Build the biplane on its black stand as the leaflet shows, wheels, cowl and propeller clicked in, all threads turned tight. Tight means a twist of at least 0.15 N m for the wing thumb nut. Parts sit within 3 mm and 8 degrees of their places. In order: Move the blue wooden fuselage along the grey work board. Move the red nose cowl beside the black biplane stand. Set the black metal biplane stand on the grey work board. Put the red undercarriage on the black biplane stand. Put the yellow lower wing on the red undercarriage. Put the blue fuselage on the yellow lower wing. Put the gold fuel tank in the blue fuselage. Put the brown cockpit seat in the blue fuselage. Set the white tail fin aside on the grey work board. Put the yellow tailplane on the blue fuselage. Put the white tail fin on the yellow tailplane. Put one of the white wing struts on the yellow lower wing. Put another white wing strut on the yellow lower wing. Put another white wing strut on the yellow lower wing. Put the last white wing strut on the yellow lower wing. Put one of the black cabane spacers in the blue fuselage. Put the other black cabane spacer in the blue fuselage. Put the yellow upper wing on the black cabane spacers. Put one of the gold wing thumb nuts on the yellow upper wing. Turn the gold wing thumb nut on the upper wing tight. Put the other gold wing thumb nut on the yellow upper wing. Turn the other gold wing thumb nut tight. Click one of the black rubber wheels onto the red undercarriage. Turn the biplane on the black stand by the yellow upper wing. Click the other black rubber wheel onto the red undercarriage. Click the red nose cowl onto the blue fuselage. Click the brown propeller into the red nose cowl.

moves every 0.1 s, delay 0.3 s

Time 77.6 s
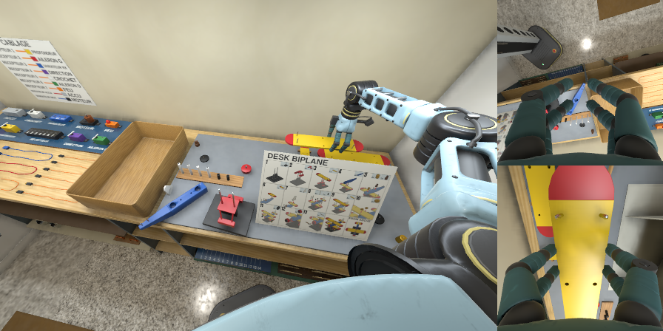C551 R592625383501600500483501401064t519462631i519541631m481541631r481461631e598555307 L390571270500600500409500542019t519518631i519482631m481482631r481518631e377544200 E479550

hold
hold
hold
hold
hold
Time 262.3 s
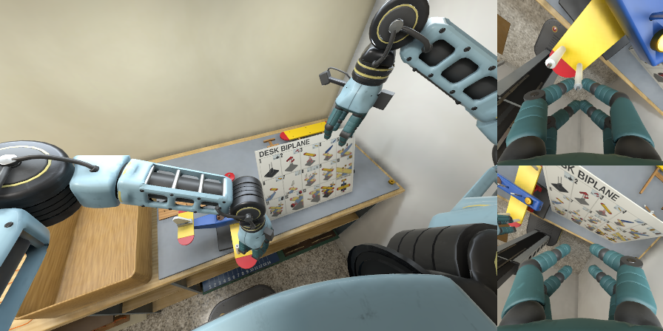C551 R556571332500600500568500573026t519479631i519521631m481521631r481480631e611546289 L506629284514598489553502585007t519509631i519486631m481495630r481506630e428548280 E479550

Lt500499500i500501500m500501500r500499500
Lt500502500i500498500m500498500r500502500
Lt500504500i500496500m500496500r500504500
Lt500510499i500491499m500490500r500510500
Lt500511499i500490499m500488500r500512500
Lt500508500i500496500m500490501
Lt500503500i500501500r500506500
Li500503500m500497500
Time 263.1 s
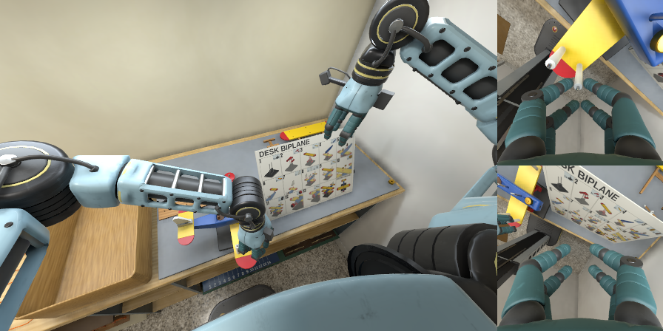C551 R556571332500600500568500573026t519479631i519521631m481521631r481480631e611546289 L506629284514598489553502585021t519516631i519479631m481488630r481513631e428548280 E479550

Lm500498500
hold
hold
R489498499500506500500t500497500i500503500m500503500r500496500 L499486498
R477496500500512501500 L496471498
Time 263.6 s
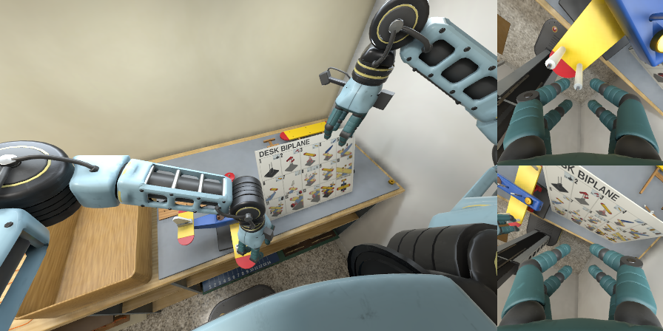C551 R556571332500600500568500573026t519479631i519521631m481521631r481480631e611546289 L506629284514598489553502585027t519521631i519478631m481480631r481520631e428548280 E479550

R461494501499521501500 L483453497500499501500
R449492502499528502500e474484530 L468444495500498501500
R441491502499532502500e468482533 L454440493501497502500
R439490502499533502500 L445442491501497502500
R439491502499534502500 L442444490501496503500
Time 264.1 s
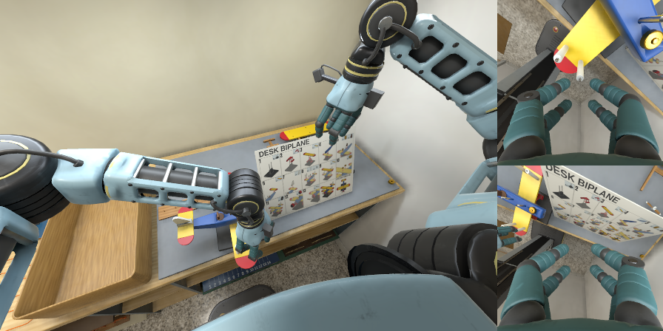C551 R547570333499600499579501561031t519476631i519524631m481523631r481476631e605543297 L503618284513599489552502585026t519521631i519478631m481479631r481520631e420541277 E479550

R440491502498534502500 L441445490500496503500
R440493502498534502500 L441445491500497503500e455479454
R440496503498534502500 L441445491500497503500
R441509503498533502500 L441445491500497503500
R442524502498532502500e460497516 L440446490500496503500
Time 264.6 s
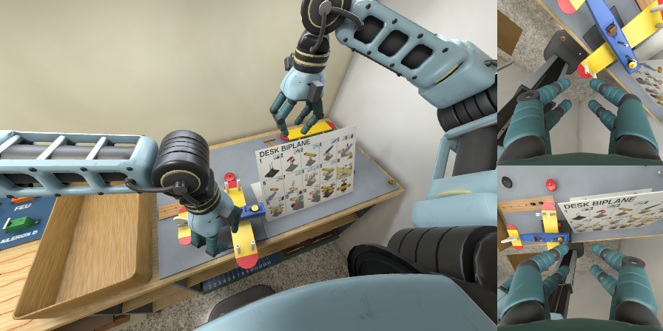C551 R522566335496600498599504514031t519476631i519524631m481524631r481476631e588536310 L480593281512599492547501588026t519521631i519479631m481479631r481521631e399529261 E479550

R448542502498529502500 L437451490501496504500
R454554502499527502500 L434459490501496504500
R458560502498524502500 L429474489501496504500
R460562502498523502500 L425488489501496504500
R460563502498523502500 L422500489501495504500e481524445
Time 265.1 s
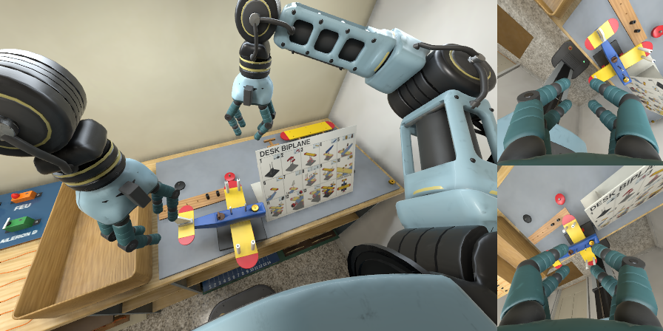C551 R497575337494600497594505467032t519476631i519524631m481524631r481476631e571535318 L453570278508600495542501591026t519521631i519479631m481479631r481521631e384527238 E479550

R460564502499523501500 L420506488501495504500
R460563502499523501500 L420509488501495504500
R461563502498523501500 L422510488501495504500
R461563503498523502500 L429509489501495504500
R461564503498523502500 L439508491501496504500
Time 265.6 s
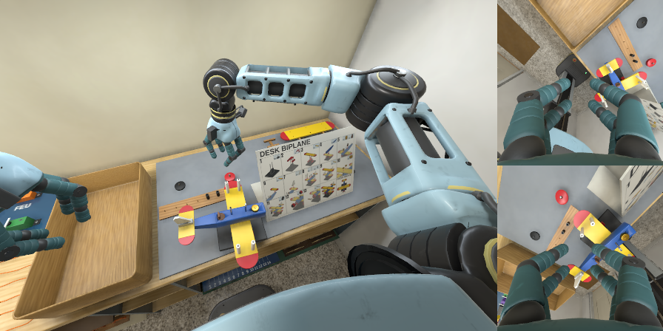C551 R480599339491600496579504438032t519476631i519524631m481524631r481476631e559543322 L423566274505600498536500593026t519521631i519479631m481479631r481521631e376535218 E479550

R462564503498523502500 L454506493501497504500
R463563503498522501500 L468504495
R469558502498519501500 L482502496500499502500
R476551501499515501500
R486540501500510501500
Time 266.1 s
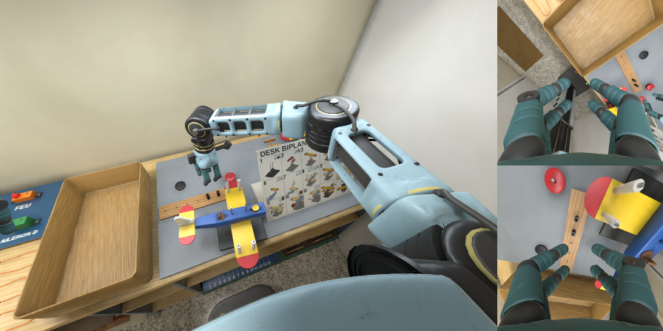C551 R460630340489599495549501413032t519476631i519524631m481524631r481476631e536560320 L392570270501600500529500596026t519521631i519479631m481479631r481521631e376545201 E479550

R495530500
R500517500
R502508500
hold
hold
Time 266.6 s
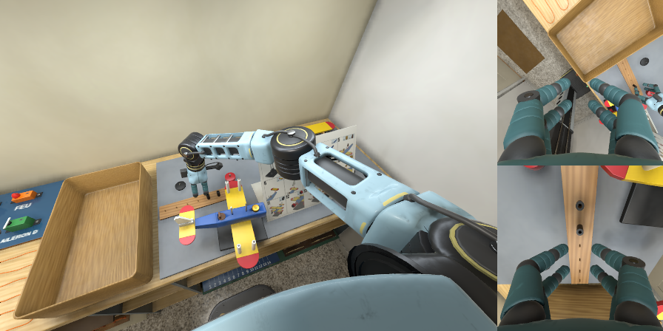C551 R452649341488599494533499406032t519476631i519524631m481524631r481476631e525570313 L389571270500600500529500596026t519521631i519479631m481479631r481521631e376545201 E479550

hold
hold
hold
R503499499 L503499500
R504499500 L504499500
R504499500 L504499500
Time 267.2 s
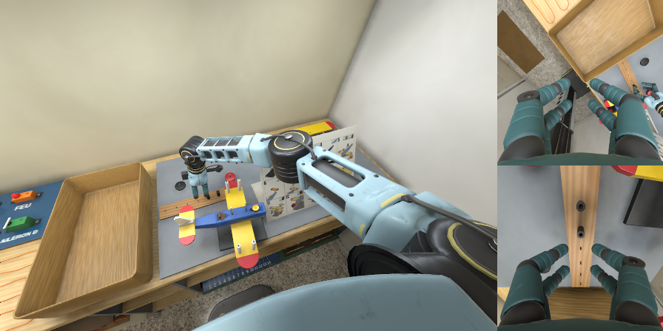C551 R452650341487599495533500406032t519476631i519524631m481524631r481476631e525571313 L389571270500600500529500596026t519521631i519479631m481479631r481521631e376545201 E479550

hold
hold
L502499499
R502499499
R502500499
R503506499
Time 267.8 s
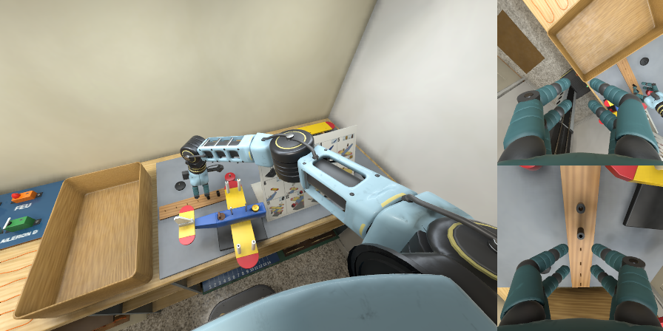C551 R452650341487599495533500406032t519476631i519524631m481524631r481476631e525570313 L390571270500600500529500596026t519521631i519479631m481479631r481521631e376545201 E479550

R504513499
R504521499501500501500
R503525498
R502522499
R502517499
R502509499
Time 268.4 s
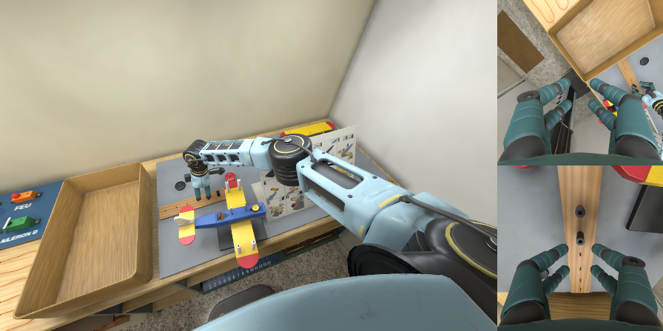C551 R453657341487599496533500406032t519476631i519524631m481524631r481476631e524574312 L390571270500600500529500596026t519521631i519479631m481479631r481521631e376545201 E479550

R501504498500500500500
hold
hold
R502499500
hold
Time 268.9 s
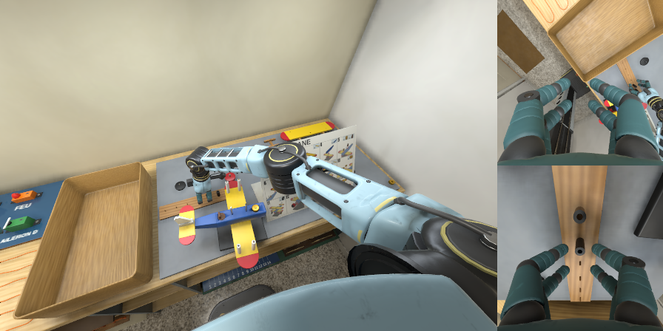C551 R453662341487599496533500406032t519476631i519524631m481524631r481476631e522577309 L390571270500600500529500596026t519521631i519479631m481479631r481521631e376545201 E479550

hold
Rt500504500i500495500m500495500r500504500
Rm500494500
R501499498t500504500i500495500r500504500
Rt500504500i500495500m500494500r500504500
Rt500504500i500495500m500494499r500504500
Rt500504500i500495500m500494499r500504500
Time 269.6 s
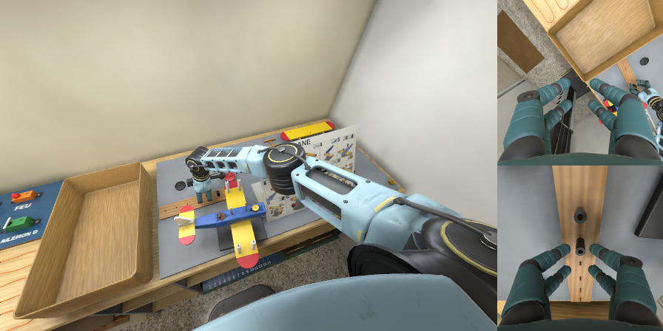C551 R453662341487599496533500406024t519480631i519520631m481520631r481479631e522577309 L390571270500600500529500596026t519521631i519479631m481479631r481521631e376545201 E479550

Rt500504500i500495500m500495500r500504500
Rt500504500i500495500m500496500r500504500
Rt500504500i500495500m500496500r500504500
Rt500499500i500501500m500495500r500504500
Ri500500499r500504500
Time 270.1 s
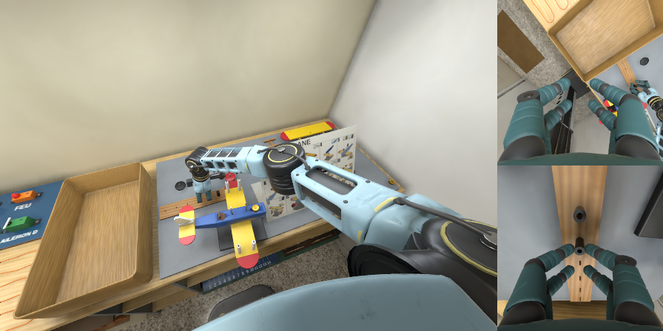C551 R453662341487599496533500406012t519486631i519514631m481512631r481485631e522577309 L390571270500600500529500596026t519521631i519479631m481479631r481521631e376545201 E479550

Rm500496500r500504500
Rm500496500r500504501
Rr500504500
Rr500504500
Rt500501500r500502500
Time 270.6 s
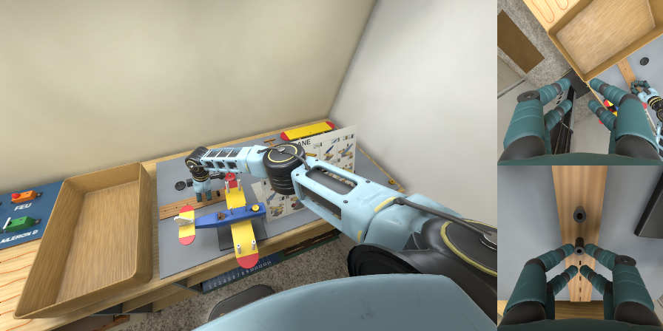C551 R453662341487599496533500406013t519484631i519514631m481506631r481490631e522577309 L390571270500600500529500596026t519521631i519479631m481479631r481521631e376545201 E479550

Rt500505499i500493498m500493497r500507497
Rt500509497i500487495m500487493r500513494
Rt500511496i500484493m500483491r500516492
hold
Rt500510496i500485493r500516492
hold
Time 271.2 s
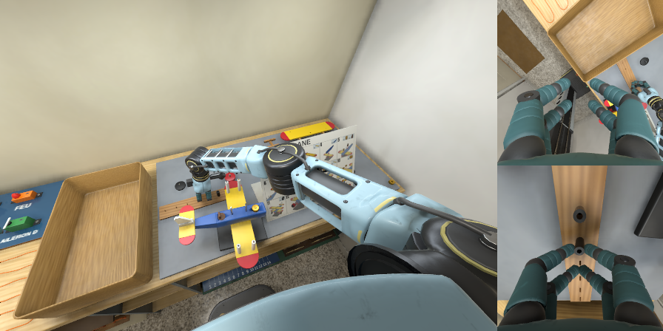C551 R453662341487599496533500406010t519486631i519512631m481504631r481492631e522577309 L390571270500600500529500596026t519521631i519479631m481479631r481521631e376545201 E479550

hold
hold
hold
hold
hold
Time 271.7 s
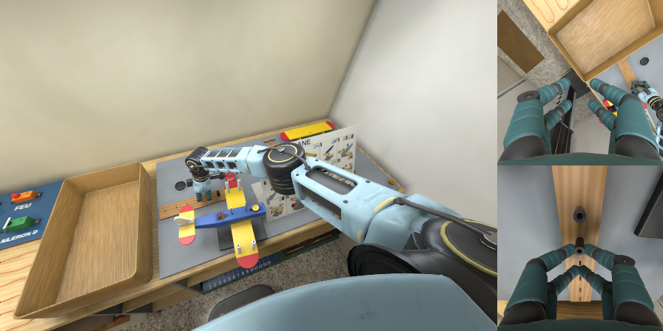C551 R453662341487599496533500406008t519487630i519512630m481504631r481493631e522577309 L390571270500600500529500596026t519521631i519479631m481479631r481521631e376545201 E479550

hold
R502485499
R503470498
R505448497500498500500
R507434494500496500500
R509423491500494500500
R510421489500493500500e523456516
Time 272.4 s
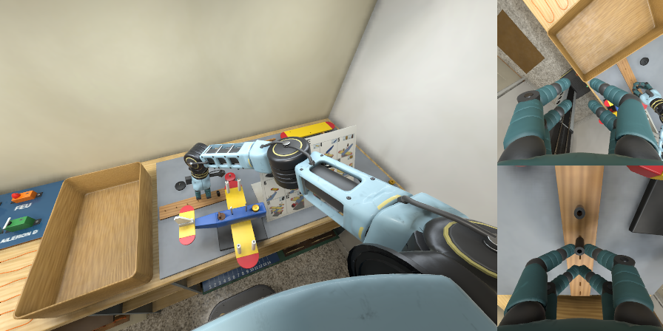C551 R453655341487599496533501406008t519487630i519512630m481504631r481493631e525574312 L390571270500600500529500596026t519521631i519479631m481479631r481521631e376545201 E479550

R512420487499491499500
R515424484499488499500
R524438475499481499500
R533456465500473499500
R540476458500468499500
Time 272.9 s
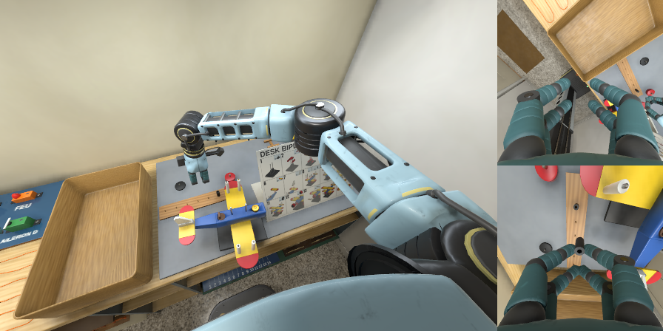C551 R457619336487599495544501410008t519487630i519512630m481504631r481493631e538553321 L389571270500600500529500596026t519521631i519479631m481479631r481521631e375545201 E479550

R543489455499465499500
R544497453498464499500
R543500454498464499500
R538505458498468499500
R532510465498473499500
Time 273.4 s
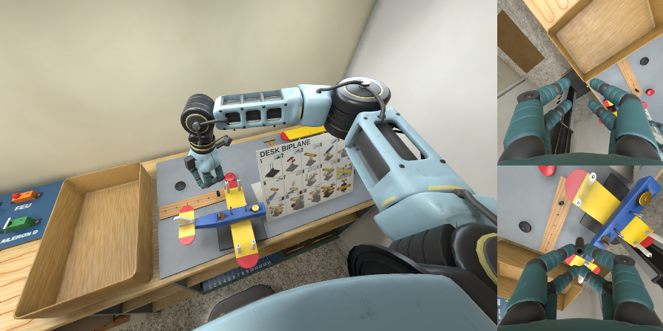C551 R473608319491599491579502439008t519487630i519512630m481504631r481493631e554547322 L389571270500600500529500596026t519521631i519479631m481479631r481521631e375545201 E479550

R522517477498483500500
R512520488498491500500
R504515496499497500500
hold
R501502499
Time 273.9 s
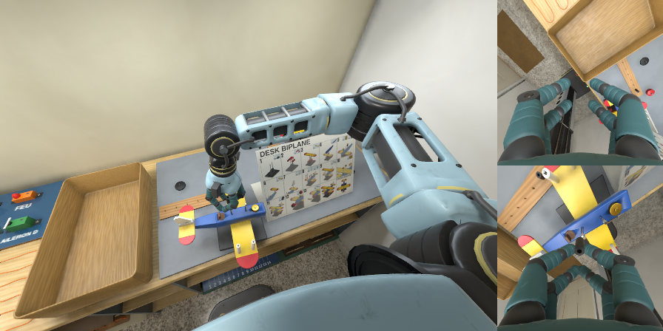C550 R485613306495599487596501470008t519487630i519512630m481504631r481493631e563550322 L389571270500600500529500596026t519521631i519479631m481479631r481521631e375545201 E479550

hold
hold
hold
R502502500
R502504499500500501500
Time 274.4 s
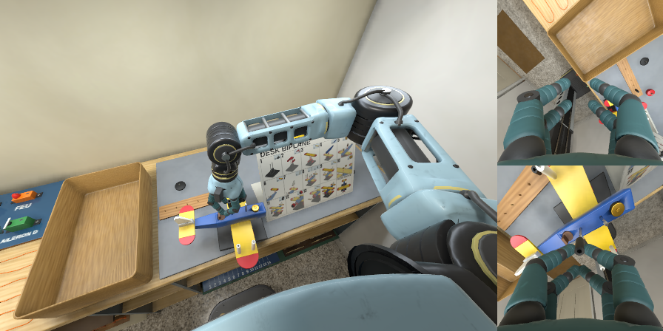C551 R485615306495599487596501471008t519487630i519512630m481504631r481493631e563551322 L389571270500600500529500596026t519521631i519479631m481479631r481521631e375545201 E479550

R503506499
R503506498
R502506499500500501500
R501506499
R501506499
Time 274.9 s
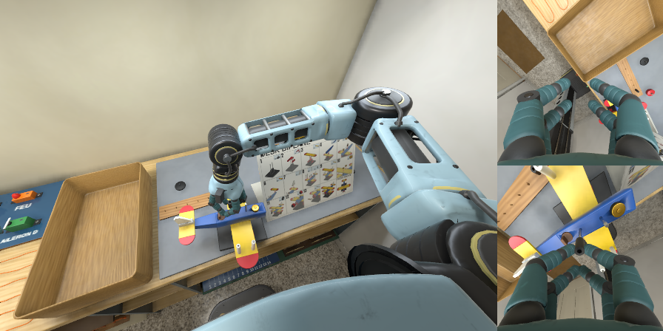C551 R485617306495599487596501471008t519487630i519512630m481504631r481493631e564552322 L389571270500600500529500596026t519521631i519479631m481479631r481521631e375545201 E479550

hold
hold
hold
hold
R502504500
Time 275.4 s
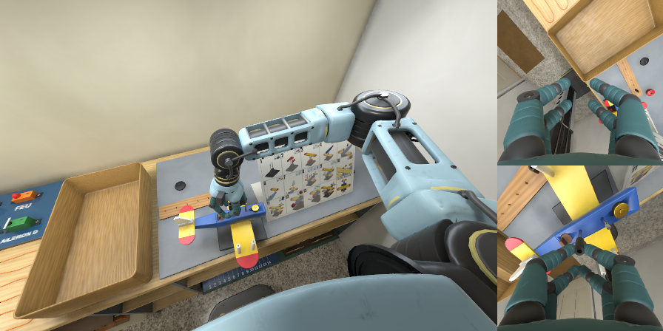C551 R485619305494599487596502471008t519487630i519512630m481504631r481493631e564553322 L389571270500600500529500596026t519521631i519479631m481479631r481521631e375545201 E479550

R502509500
R501516500
R501520499
R501520499
R502518499e498505500
R502514499500500501500
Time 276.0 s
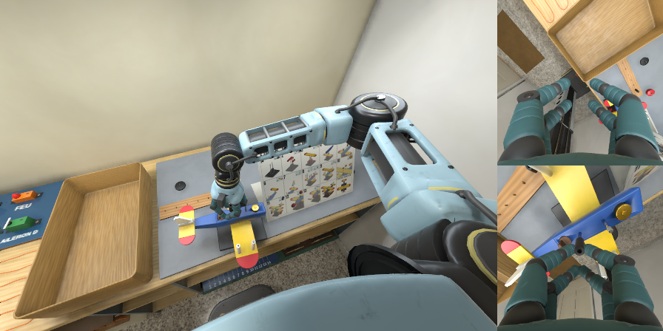C551 R485624306494599487596502471008t519487630i519512630m481504631r481493631e563555322 L389571270500600500529500596026t519521631i519479631m481479631r481521631e375545201 E479550

R501510499
R501505500
hold
hold
Rt500507497i500488495m500488494r500512494
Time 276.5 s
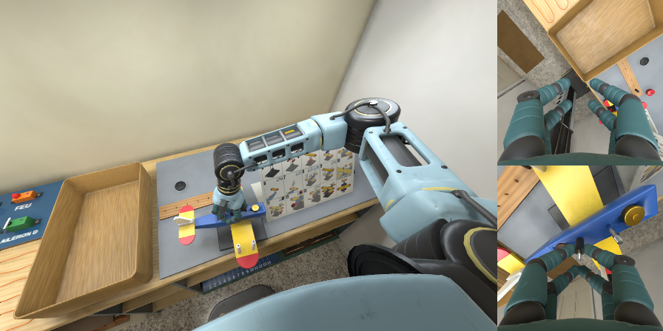C551 R485629305494599486596502471008t519487630i519512630m481504631r481493631e563557322 L389571270500600500529500596026t519521631i519479631m481479631r481521631e375545201 E479550

Rt500502499i500496498m500496498r500504498
Rt500499500i500501500m500501500r500499500
Rt500497500i500503500m500503500r500497500
Rt500495500i500505500m500505500r500495500
Rt500489500i500511500m500516500r500488500
Rt500493500i500508500r500489500
Rt500497501i500504501
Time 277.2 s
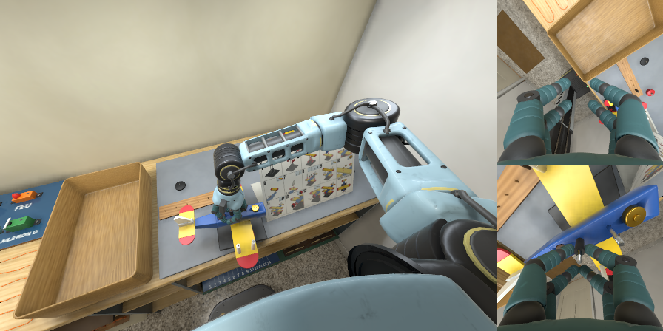C551 R485630306494599486596502471015t519484630i519515630m481507631r481490631e563557322 L389571270500600500529500596026t519521631i519479631m481479631r481521631e375545201 E479550

Rr500496500
hold
Rt500501500m500501500
hold
hold
R502487499t500498500i500503500m500503500r500497500
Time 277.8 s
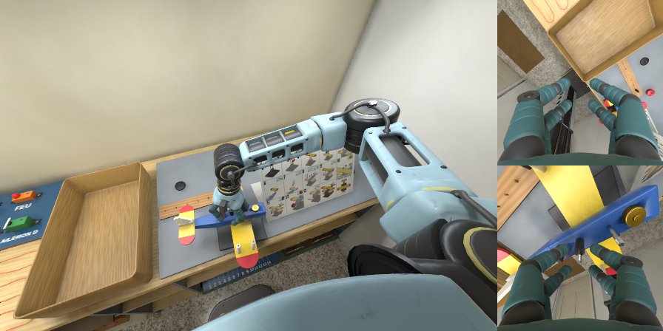C551 R485630306494599486596502471028t519478631i519522631m481521631r481479631e563557322 L389571270500600500529500596026t519521631i519479631m481479631r481521631e375545201 E479550

R501472501500501500500
R496455509500508499500i500502500m500502500r500498500
R490446518500516499500
R484454528501524498500
R481469534501530498500
R479484538501533499500
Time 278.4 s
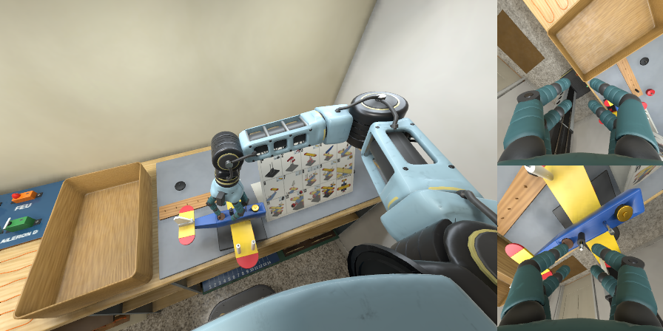C551 R483617309493599487593502463032t519476631i519524631m481524631r481476631e563552322 L389571270500600500529500596026t519521631i519479631m481479631r481521631e375545201 E479550

R479493539501534499500
R480498538500535500500
R480501538500535500500
R480505538501535501500e476500500
R480513537501533501500e476502499
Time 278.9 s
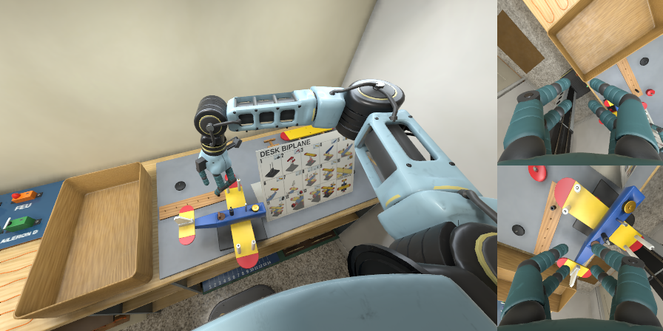C551 R474608325491599492565500424032t519476631i519524631m481524631r481476631e556548322 L389571270500600500529500596026t519521631i519479631m481479631r481521631e375545201 E479550

R482533533501529501500e476513499
R485553527500524501500
R490567521501518501500
R493572516501514501500
R495568511501510501500
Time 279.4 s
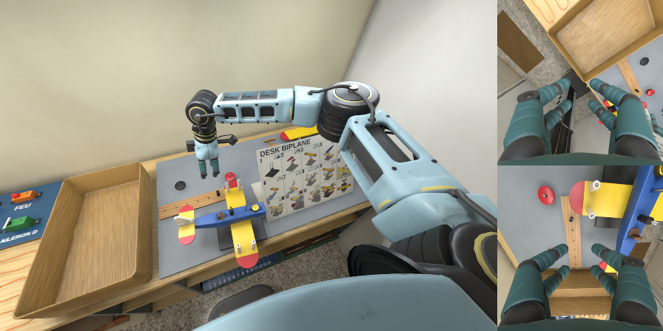C551 R465618341488599496523499403032t519476631i519524631m481524631r481476631e546552322 L389570270500600500529500596026t519521631i519479631m481479631r481521631e375545201 E479550

R497560507501508501500
R499546504
R501533501
R502519500
hold
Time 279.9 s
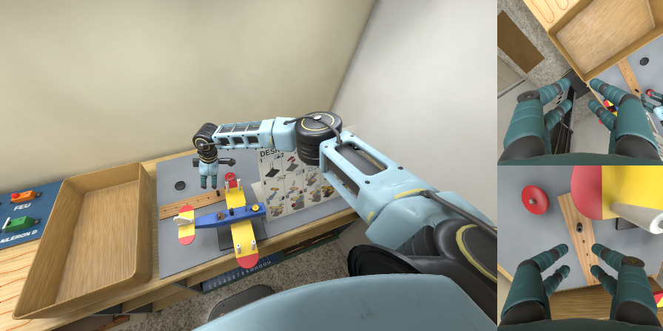C551 R462645346487599498507499400032t519476631i519524631m481524631r481476631e537566319 L389570270500600500529500596026t519521631i519479631m481479631r481521631e375545201 E479550

hold
hold
hold
R502507498
R503515497
R503522497
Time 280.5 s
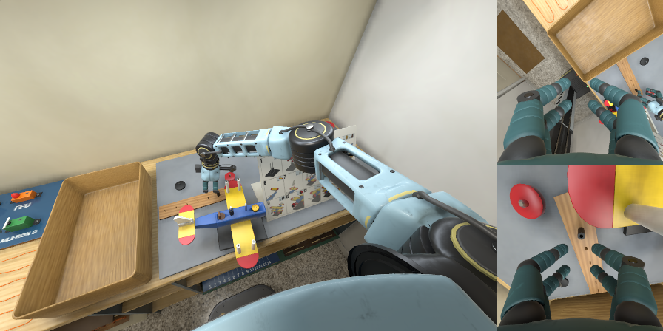C551 R463650346486599499507500400032t519476631i519524631m481524631r481476631e536568318 L389570270500600500529500596026t519521631i519479631m481479631r481521631e375545201 E479550

R503525498
R503522499
R502517499
R502509499
hold
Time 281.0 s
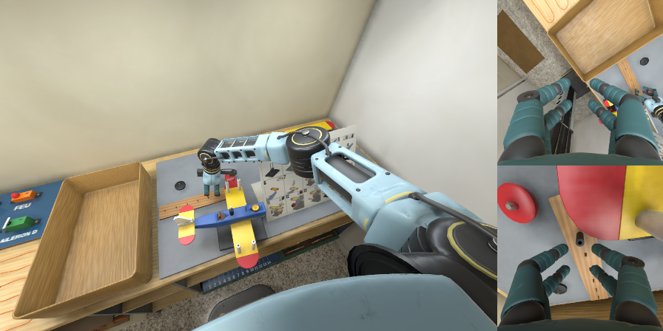C551 R463658346486599499507500400032t519476631i519524631m481524631r481476631e534573316 L389570270500600500529500596026t519521631i519479631m481479631r481521631e375545201 E479550

hold
hold
Rt500506500i500494500m500495500r500506500
R501499500
R500499500t500506500i500494500m500495500
Rt500506500i500494500m500495500r500506500
